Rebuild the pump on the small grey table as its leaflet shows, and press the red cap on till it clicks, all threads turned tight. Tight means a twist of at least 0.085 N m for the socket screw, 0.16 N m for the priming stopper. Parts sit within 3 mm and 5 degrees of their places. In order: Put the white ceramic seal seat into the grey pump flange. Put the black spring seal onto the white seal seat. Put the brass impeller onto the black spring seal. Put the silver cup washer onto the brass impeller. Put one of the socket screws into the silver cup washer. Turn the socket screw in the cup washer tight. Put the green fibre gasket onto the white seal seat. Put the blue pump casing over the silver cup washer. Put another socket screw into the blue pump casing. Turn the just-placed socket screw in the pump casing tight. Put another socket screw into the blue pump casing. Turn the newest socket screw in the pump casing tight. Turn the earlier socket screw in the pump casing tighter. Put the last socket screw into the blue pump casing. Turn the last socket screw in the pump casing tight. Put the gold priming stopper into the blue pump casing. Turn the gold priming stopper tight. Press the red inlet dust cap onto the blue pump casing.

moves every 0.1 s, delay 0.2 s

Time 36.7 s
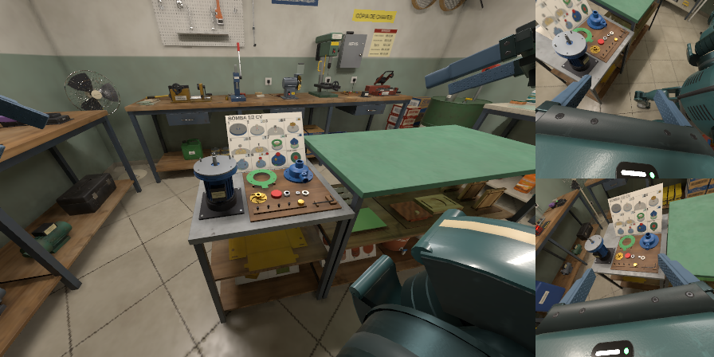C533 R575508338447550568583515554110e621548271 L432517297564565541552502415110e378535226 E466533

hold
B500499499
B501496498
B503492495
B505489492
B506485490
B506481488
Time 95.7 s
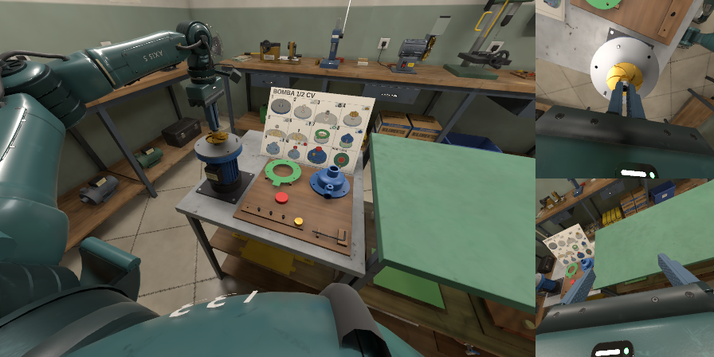C542 R635504231525550583592515463110e607544155 L459564377501600500455501411008e412523319 E520542

L500500500501554500500
L500500500501554500500e500499500
L500500500500554500500
L500500500500554500500
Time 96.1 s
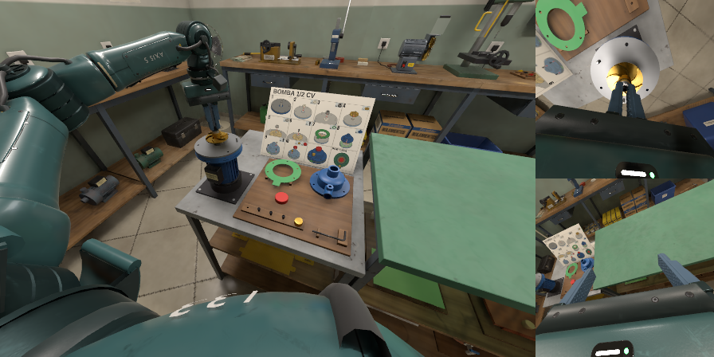C542 R635504231525550583592515463110e607544155 L459564377501600500404501471008e411524319 E520542

L500500500501550500500
L500500500501531500500
hold
hold
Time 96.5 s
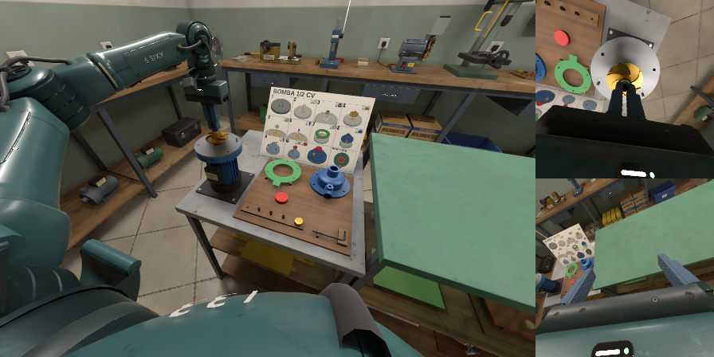C542 R635504231525550583592515463110e607544155 L459564377501600500410501545008e411525319 E520542

L500500500500500500500
hold
L500500500500500500510
L500500500500500500507
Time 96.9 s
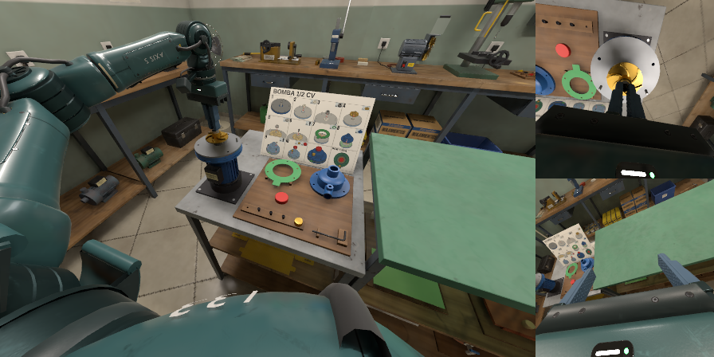C542 R635504231525550583592515463110e607544155 L459564377501600500412501548008e411525319 E520542

hold
hold
L500500500500497500500
L500500500500478500500
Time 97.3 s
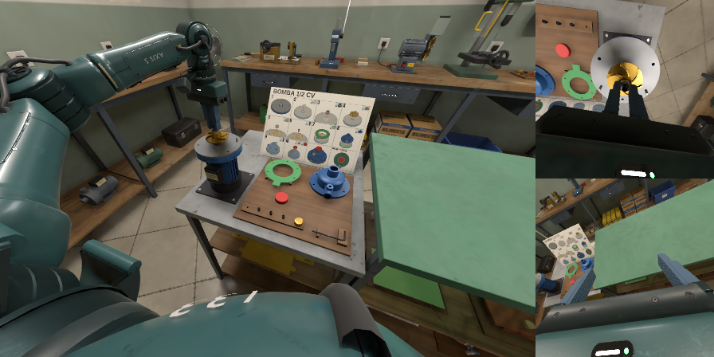C542 R634504231525550583592515463110e607544155 L459564377501600500412501548015e411525319 E520542

L500500500499457500500
L500500500499447500500e500496499
L500500500499446500500
L500500500499446500500
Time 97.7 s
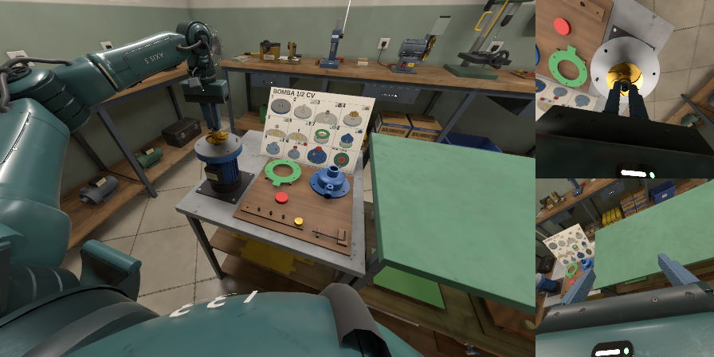C542 R635504231525550583592515463110e607544155 L459564377501600500400501496015e412524319 E520542

L500500500499446500500
L500500500500446500500
L500500500500447500500
L500500500499447500500e500496499
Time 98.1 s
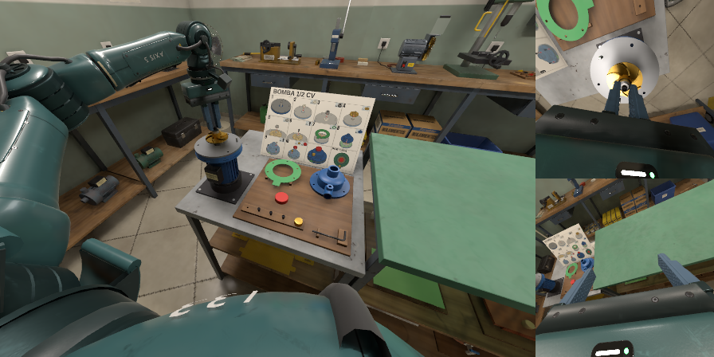C542 R635504231525550583592515463110e607544155 L459564377501600500435501424015e411524319 E520542

L500500500499447500500
L501499500500446500500
L500500500499446500500
L500500500499446500500
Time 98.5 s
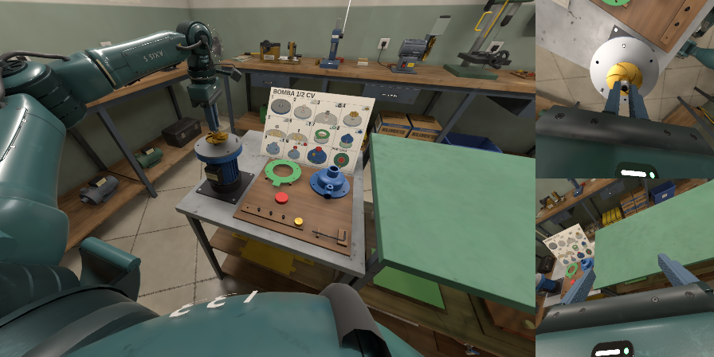C542 R635504231525550583592515463110e606544155 L459564377501600500511500401015e411523319 E520542

L500501500499446500500e500496499
L500500500500446500500
L500499500500447500500
L500500500499446500500
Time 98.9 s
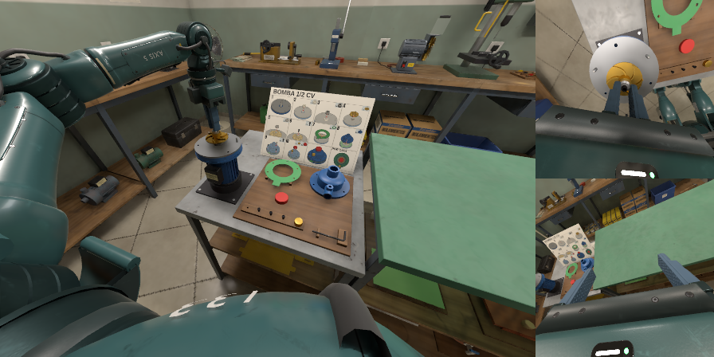C542 R635504231525550583592515463110e606544155 L459565377501600500574499432015e412522319 E520542

L500501500499446500500
L500500500499446500500
L500500500499446500500e500495498
L500500500499446500500
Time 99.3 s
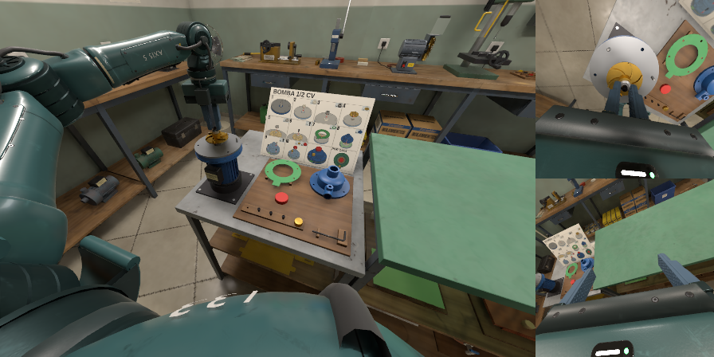C542 R634504231525550583592515463110e606544155 L459565377501600500598499517015e411521319 E520542

L500499500500446500500
L500500500499446500500
L500500500499446500500
L500500500499446500500
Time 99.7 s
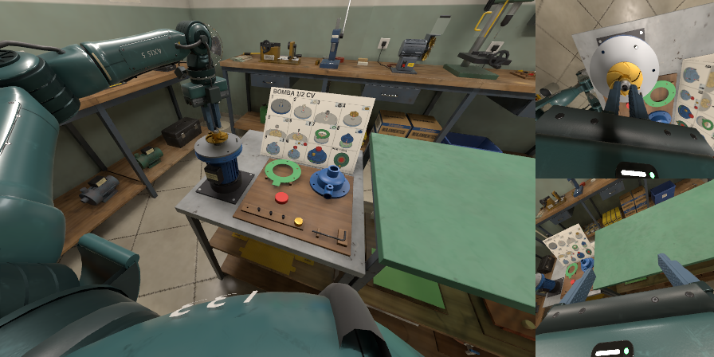C542 R635504231525550583592515463110e606544155 L459564377502600500563499578015e411520318 E520542

L500500500499446500500e501494499
L500500500499446500500
L500500500499450500485
L500500500499469500500
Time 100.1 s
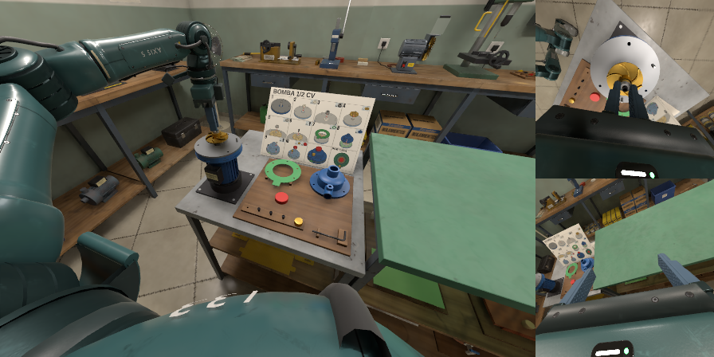C542 R635504231525550583592515463110e607544155 L459564377502600500476500597015e412518318 E520542

L500500500500489500500
hold
L500500500500504500500
L500500500500524500500
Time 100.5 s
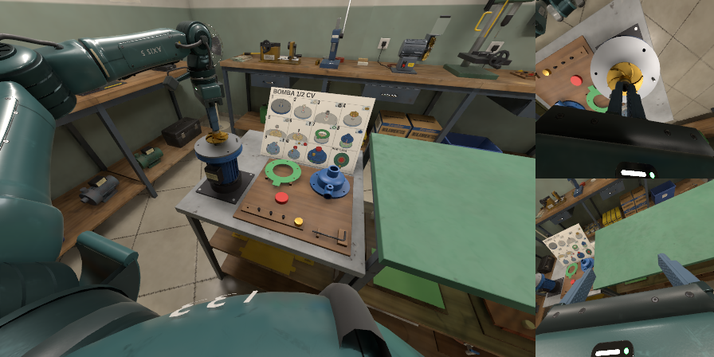C542 R634504231525550583592515463110e607544155 L459564377501600500450501586009e412518318 E520542

L500500500501544500500
L500500500501552500500
L500500500501553500500
L500500500501553500500
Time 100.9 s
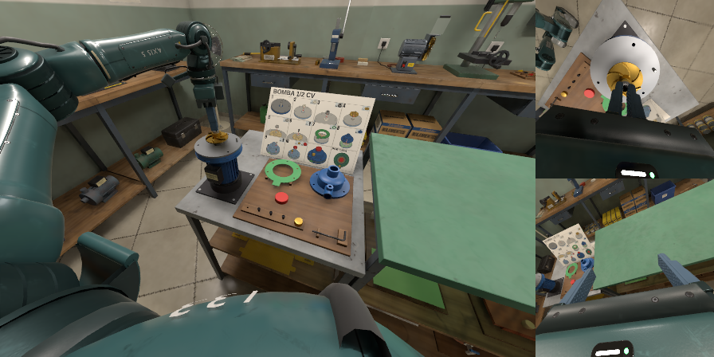C542 R635504231525550583592515463110e606544155 L459564377502600500502500600009e412519318 E520542

L500500500501554500500e500499500
L500500500501554500500
L500500500501554500500
L500500500501554500500
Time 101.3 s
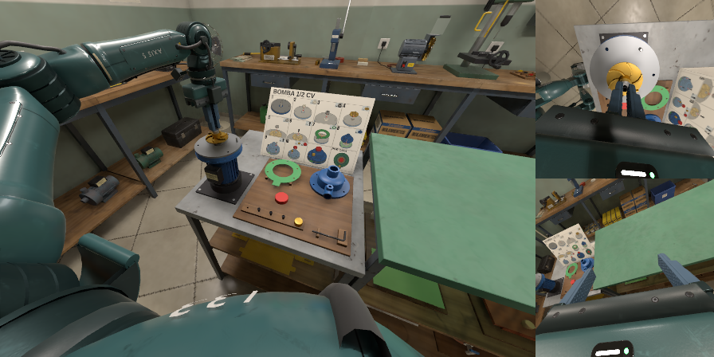C542 R635504231525550583592515463110e606544155 L459565377501600500574499567009e412520318 E520542

L500500500501554500500
L500500500501553500500
L500500500501554500500
L500500500501554500500e500500500
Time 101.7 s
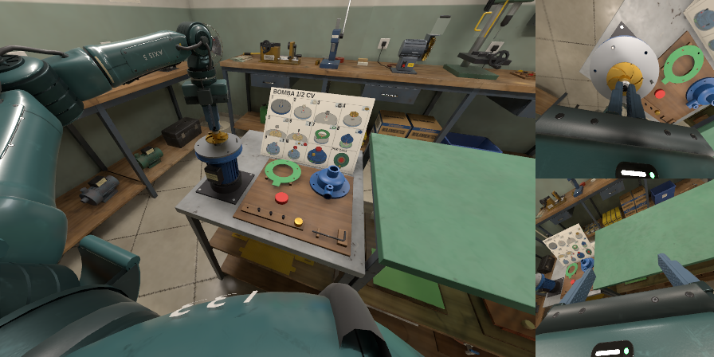C542 R634504231525550583592515463110e606544155 L459565377501600500600499502009e412521319 E520542

L500500500501554500500
L500500500500554500500
L500500500500554500500
L500500500501554500500
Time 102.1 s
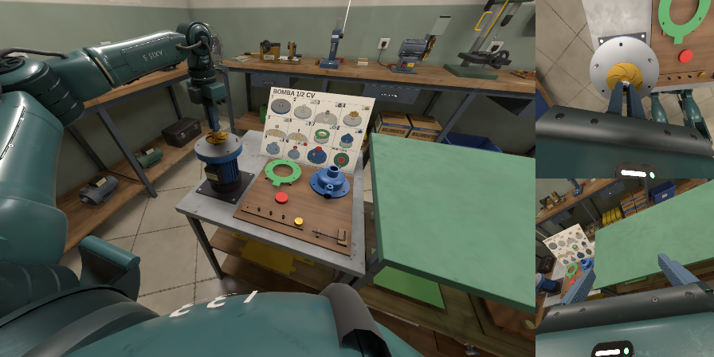C542 R634504231525550583592515463110e607544155 L459565377501600500561499421009e412522319 E520542

L500500500501553500500
L500500500500553500500e500498499
L500500500500554500500
L500500500501554500500
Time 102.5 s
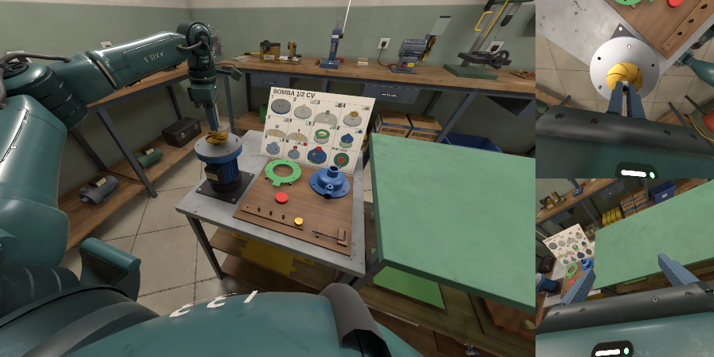C542 R635504231525550583592515463110e607544155 L459565377501600500495500400009e411523319 E520542

L500500500501554500500
L500500500501554500500
L500500500500554500500
L500500500500553500500
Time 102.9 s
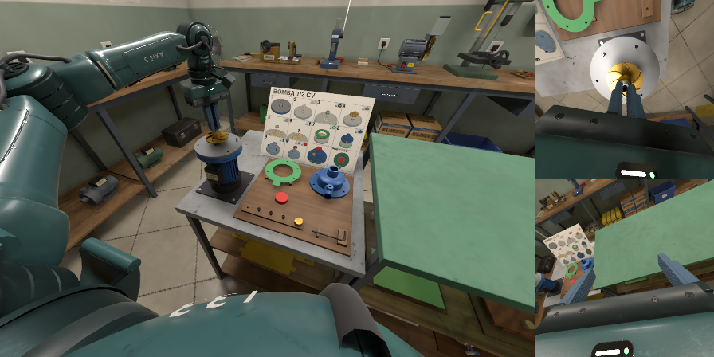C542 R635504231525550583592515463110e607544155 L459565377501600500423501436009e411523319 E520542

L500500500501554500500
L500500500501554500500e499499499
L500500500500550500500
L500500500500531500500
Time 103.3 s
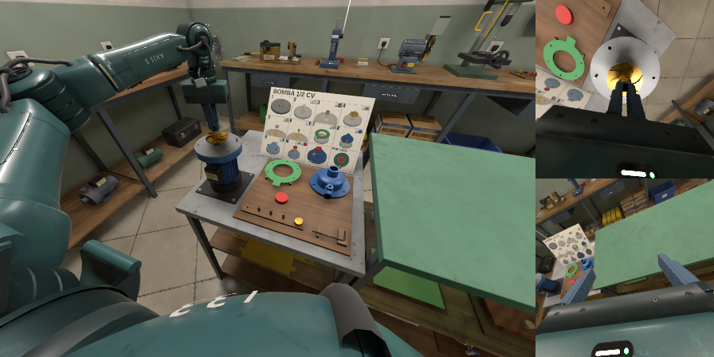C542 R635504231525550583592515463110e607544155 L459565377501600500401501512009e412525319 E520542

L500500500500510500500
hold
L500500500500500500500
L500500500500500500510
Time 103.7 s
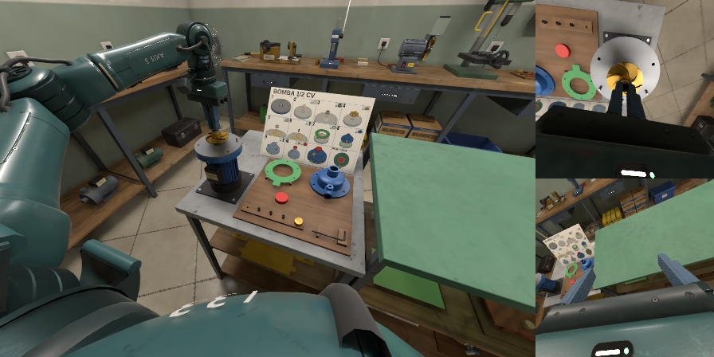C542 R635504231525550583592515463110e607544155 L459565377501600500412501548009e412525319 E520542

L500500500500500500507
hold
hold
L500500500500496500500
L500500500500477500500
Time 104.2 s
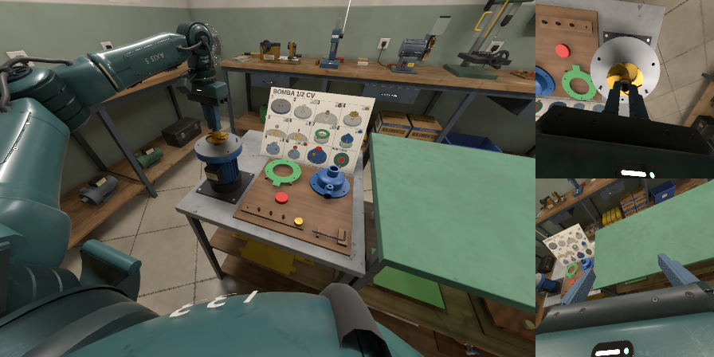C542 R635504231525550583592515463110e607544155 L459565377501600500412501548016e412525319 E520542

L500500500500457500500
L500500500499448500500
L500500500499446500500
L500500500499446500500e499496498
